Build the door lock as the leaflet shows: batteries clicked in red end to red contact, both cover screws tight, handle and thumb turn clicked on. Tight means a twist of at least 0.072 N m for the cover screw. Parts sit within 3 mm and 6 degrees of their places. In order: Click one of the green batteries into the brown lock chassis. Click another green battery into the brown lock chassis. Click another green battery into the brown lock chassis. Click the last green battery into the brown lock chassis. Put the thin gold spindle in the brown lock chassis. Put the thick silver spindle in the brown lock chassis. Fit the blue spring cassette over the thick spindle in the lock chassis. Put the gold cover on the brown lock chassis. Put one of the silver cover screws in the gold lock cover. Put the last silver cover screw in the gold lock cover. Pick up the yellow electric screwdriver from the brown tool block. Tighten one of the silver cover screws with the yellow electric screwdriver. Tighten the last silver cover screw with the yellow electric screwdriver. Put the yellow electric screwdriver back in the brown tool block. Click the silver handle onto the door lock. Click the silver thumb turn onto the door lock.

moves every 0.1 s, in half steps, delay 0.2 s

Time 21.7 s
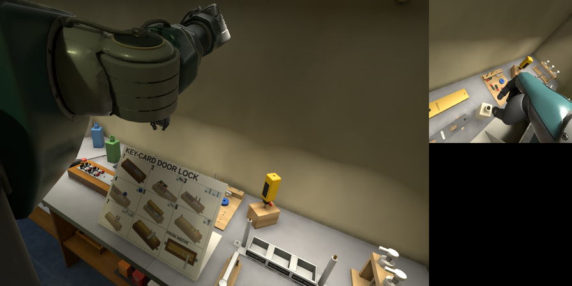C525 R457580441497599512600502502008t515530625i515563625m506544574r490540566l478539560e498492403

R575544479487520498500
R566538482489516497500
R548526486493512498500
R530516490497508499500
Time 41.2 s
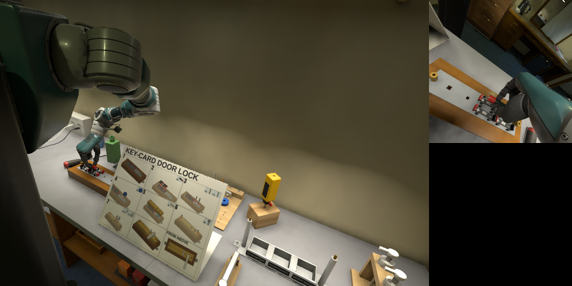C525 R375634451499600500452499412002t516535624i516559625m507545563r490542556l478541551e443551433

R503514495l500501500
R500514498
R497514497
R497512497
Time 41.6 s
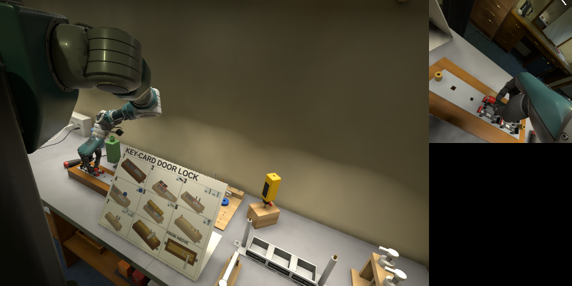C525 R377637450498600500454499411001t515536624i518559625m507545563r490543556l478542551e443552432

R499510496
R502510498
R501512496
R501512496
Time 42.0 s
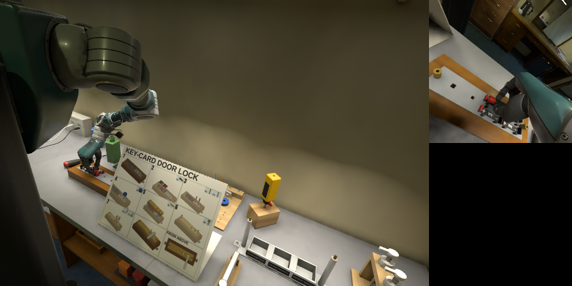C525 R376639450498600500454499411001t515536624i518559625m507545563r490543556l478542551e442554431

R501512496
R501512496
Rt504518494
hold
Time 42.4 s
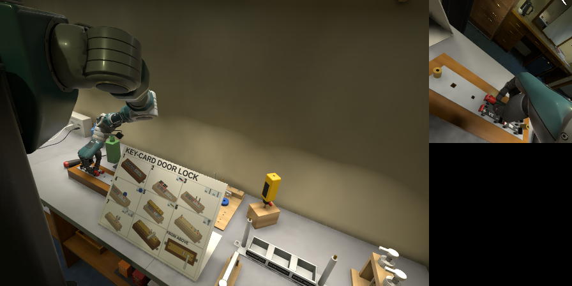C525 R376640450498600500454499411001t515536624i518559625m507545563r490543556l478542551e441554431

hold
hold
R501506496500498498500
R501508496499498496500
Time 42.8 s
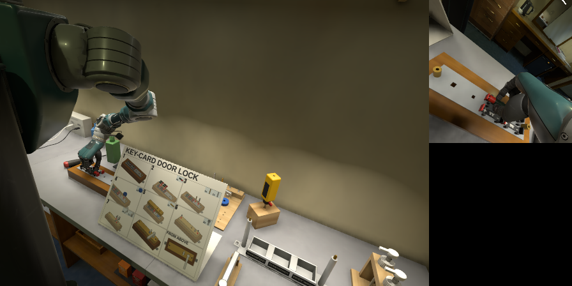C525 R376641450498600500454499411001t516536624i518559625m507545563r490543556l478542551e441554430

R501510496
R503512495
R503516495
R500498498
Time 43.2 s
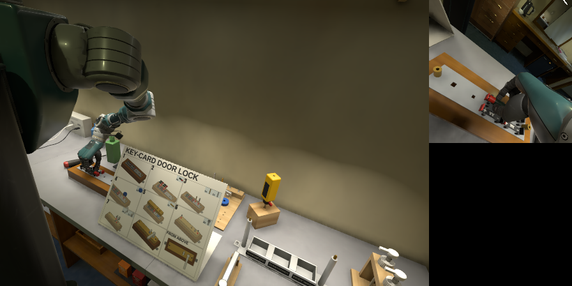C525 R376641450499600499455499411001t517536624i518559625m507545563r490543556l478542551e439554430

Rt501519493
hold
R501500496
hold
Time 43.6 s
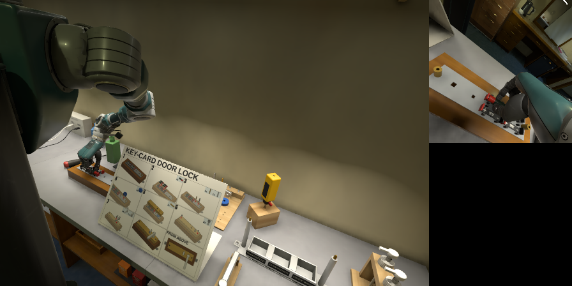C525 R376641450500600499455499411001t517536624i518559625m507545563r490543556l478542551e439554430

hold
Rt500509497i500491497
Rt501500500i500499500
Rt500499500i500501500
Rt501499500i501502500
Rt500499500i500502500
Rt500498500i500502500
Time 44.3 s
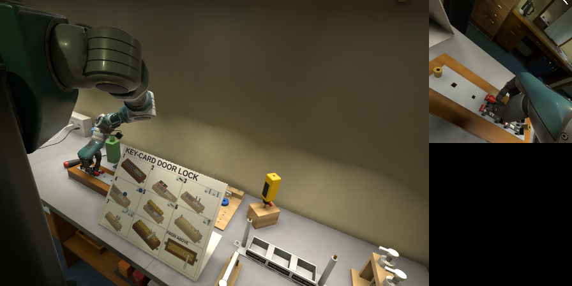C525 R376641450500600499455499411004t516534624i517560625m507545563r490543556l478542551e440554430

Rt500498500i500502500
Ri500501500
Rt500498500i499500500m500499505r500498503l501498502
Rm500498507r500497504l500499503
R502486498t499498500i498500500m500498507r500498506l501498505
R503464497i499501500m499500505l500499503
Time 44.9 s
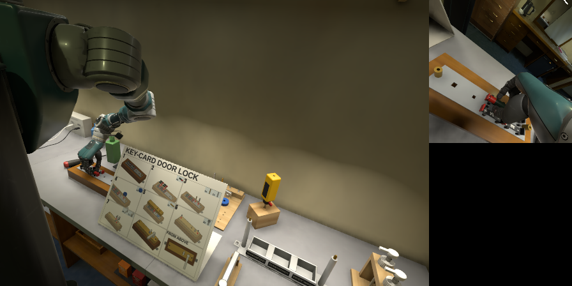C525 R376641450500600499455499411007t516531625i517563625m507544564r490543557l478542551e440554430

R521448503500492500500t499495500i499505500m499501504
R553442509496480501500t500496500m500500502r500500502l500500502
R577442514494472501500m500500502r500500502
R587444515494468499500m500500501r500500502
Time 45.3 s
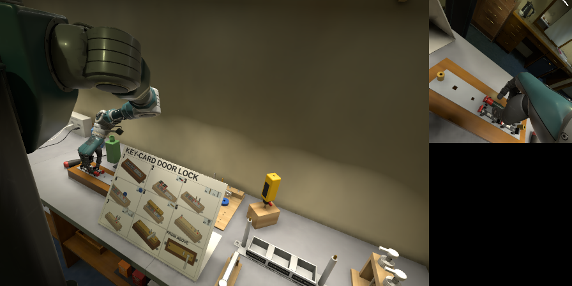C525 R380633451500600499459499409012t515528625i515566625m506543573r490540563l478540556e448549434

R590444517494466499500r500500502l500500502
R590442517492464502500
R593446512492464502500
R595452505492464502500
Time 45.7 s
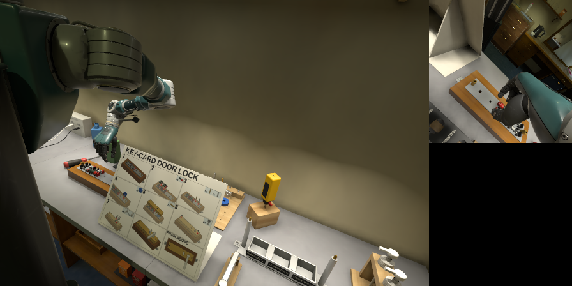C525 R397622454499600496479496402015t515526624i515568625m506543574r490540565l478540558e457543436

R598458499492464502500l501499501
R603464491492462502500
R603472483492462502500
R603480475494464501500
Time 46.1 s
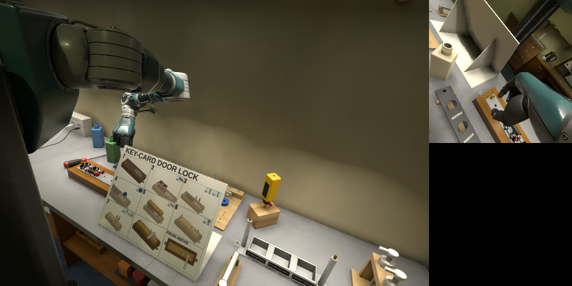C525 R420610455498600490510491401015t515526624i515568625m506543574r490540566l479539560e474534436

R603490467493464504500
R602496463493466504500
R600498459493466504500
R599498457493466504500
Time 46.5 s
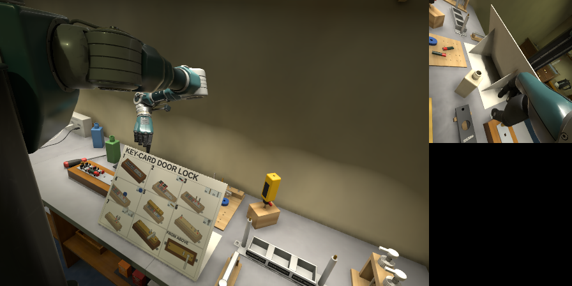C525 R444607450498599486537487408015t515526624i515568625m506543574r490540566l479539560e490530431

R599498457493466506500
R600498459493466506500e564476457
R600498459495466505500
R599498457495466505500
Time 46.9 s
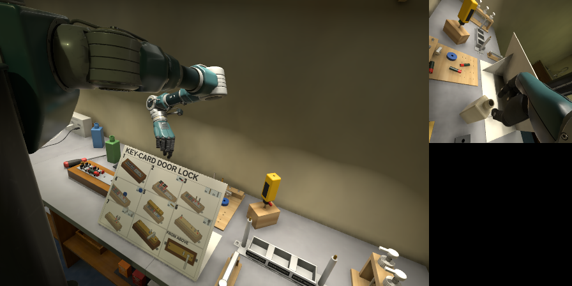C525 R466607441498598481560486421015t515526624i515568625m506543574r490540566l479539560e505526422

R599500457493468506500
R599500457493468506500
R598502460494466508500
R594508461494464508500
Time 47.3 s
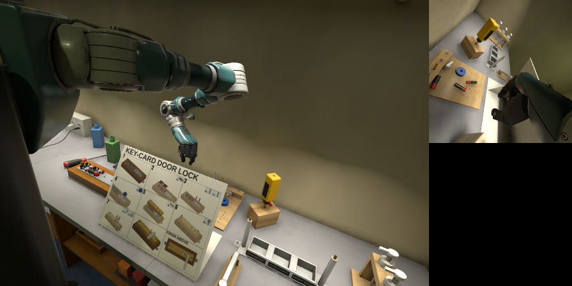C525 R488607432499597477578486439015t515526624i515568625m506543574r490540566l479539560e518521408

R586522464494464508500
R573536467494464510500
R554556476494464510500
R533578484494464510500
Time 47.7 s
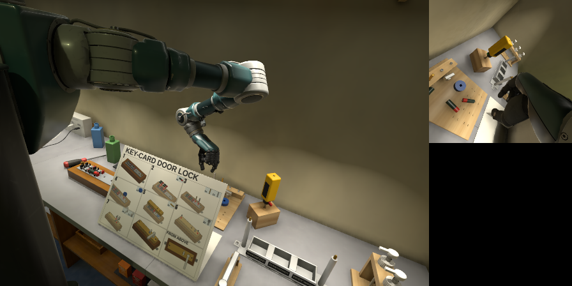C525 R506610425499596473591489459015t515526624i515568625m506543574r490540566l479539560e526519397

R517588492494468510500
R505588497496470509500e480524531
R500574498498476509500
R498554498499484506500
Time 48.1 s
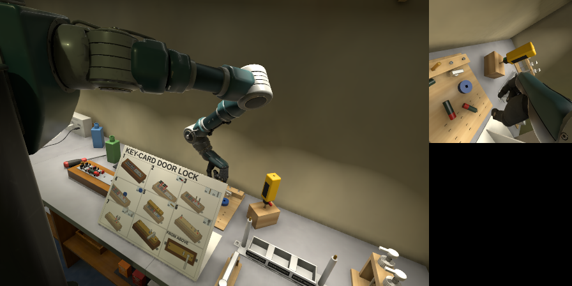C525 R515628422499594467599497487015t515526624i515568625m506543574r490540566l479539560e525524398

R499532496500490502500
hold
hold
R498498498
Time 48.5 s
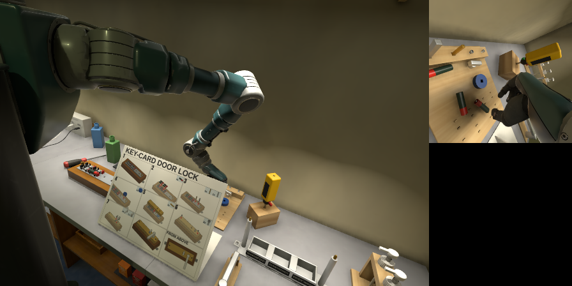C525 R515639422499594465600500499015t515526624i515568625m506543574r490540566l479539560e522527401

hold
R498508498t500503500i500498500
R494526501500502500500t501507499i501494499m500500499r500500499l500501498
R492540500500504500500t500502500i500498500m500500501r499500500l500501500
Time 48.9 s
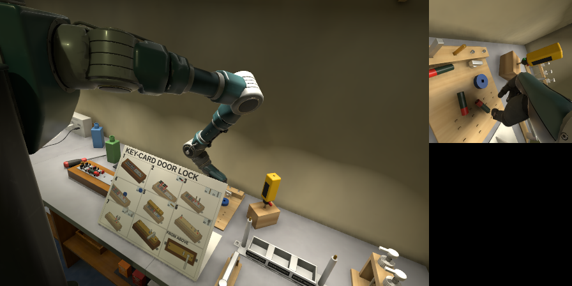C525 R515639422500594466600500499015t515526624i515568625m506543574r490540566l479539560e522527401

R493544495t500499500m500500501
R496540491500502500500r500500501l500500501
R497532488
R498520490
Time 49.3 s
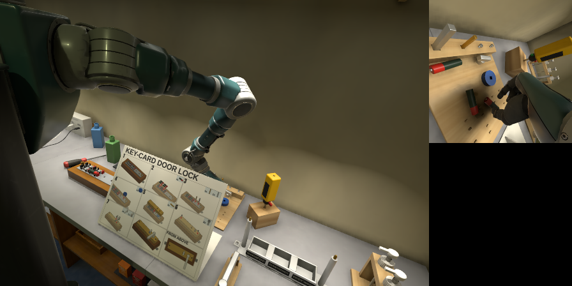C525 R514648422499594465600500497011t515529624i515565625m506543574r490540566l479540560e519532405

hold
hold
Rt500503500i500497500
Rt500505500i500495500
Rt500505500i500495500
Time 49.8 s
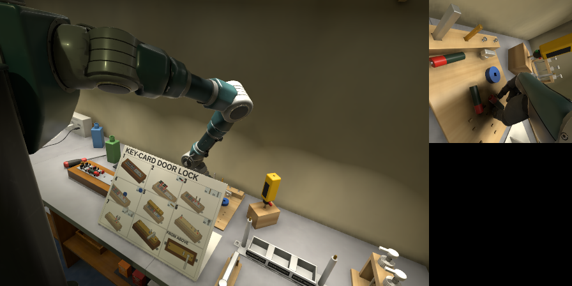C525 R514651420499594465600500496011t515528624i515565625m506543574r490540566l479539560e517535406

Rt500504500i500495500
Rt500504500i501495500
Rt500504500i501494500
Rt500503499i500496499m500500499
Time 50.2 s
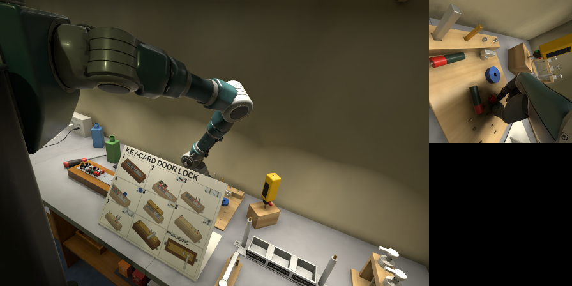C525 R514651420499594466600500496003t515533625i516560626m506543575r490540566l479539560e517535406

R498496498t501507497i501493497m500500497r500500498l500500498
R498476498t501510496i502490496r500500497l501500497
R499452496502504500500i502491497m500500497r500500497
R499428496505514497500t501511497i502490497m500500497r500500497l501501497
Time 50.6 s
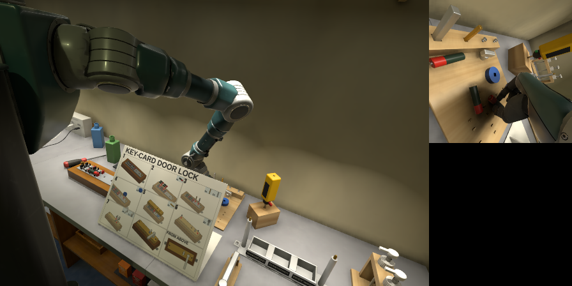C525 R514651420499594465600500496002t515534624i516558625m506543573r490540565l478539559e517535406

R499410496507524494500i501490497m500500497r500500497
R497398497505530495500m500500497r500500497l500500498
R495394497505532497500m500500497r500500497l500500498
R486398501507534496500
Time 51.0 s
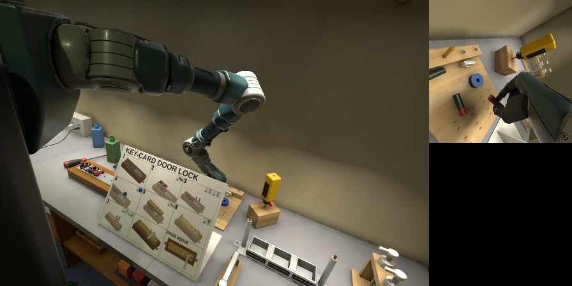C525 R514634420497595470599498484001t515534624i516558626m506544569r490540561l479540555e523527400

R475408508507536494500m500500497r500501497l500501498
R458424515505536495500
R444440523505536497500m500500497l500501498e492488520
R425458533505538497500m500501498r499501499
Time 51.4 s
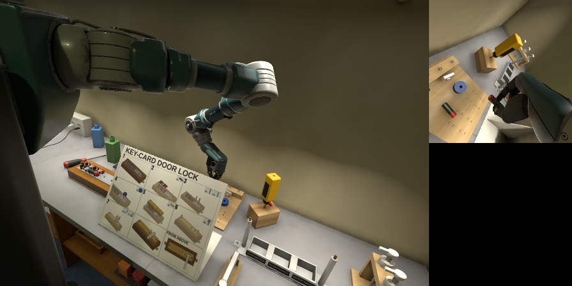C525 R510613422493597476591496459002t515534624i516558626m506544566r490541558l479541553e529519391

R414474538505538497500
R406488539504534499500
R403496542504532501500m500501499r500501499
R403498542504532501500
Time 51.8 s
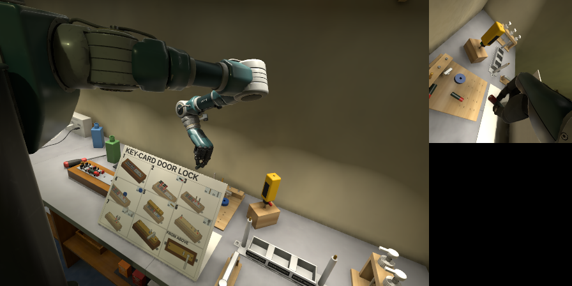C525 R491605431489598483575497434002t515534624i516558626m507545563r490542557l478542551e523519402

R403500542504532501500e452508560
R402500540504532501500
R403498542504534501500
R404500540505534503500
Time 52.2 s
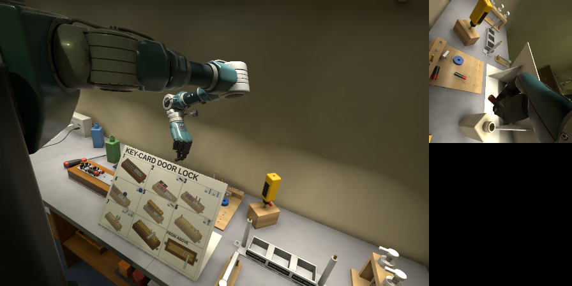C525 R473605440486598488559499419002t515534624i516558626m507546563r490542556l478542551e515521413

R404500540505532503500
R405498542503532503500
R402500540503532503500
R402504536503532505500
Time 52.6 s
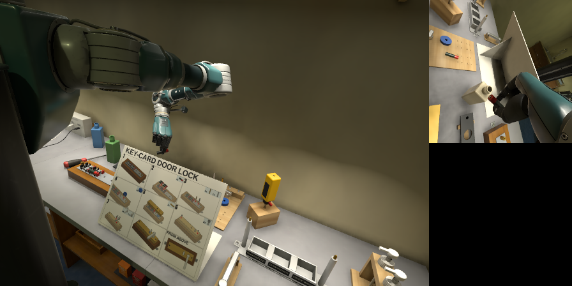C525 R449605451482598495534501406002t515535624i516558626m507546563r490542556l478542551e500525426

R401508532503534505500
R401516526503534505500
R402526518503534505500
R401534508504534507500e450524515
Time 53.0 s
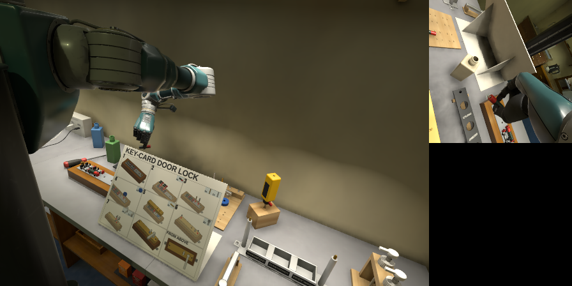C525 R427607459478598501509503400002t515535624i516558626m507546563r490542556l478542551e487530432

R404540501502534508500e451530511
R406546494502532508500
R409552488502532508500
R410554483502532510500
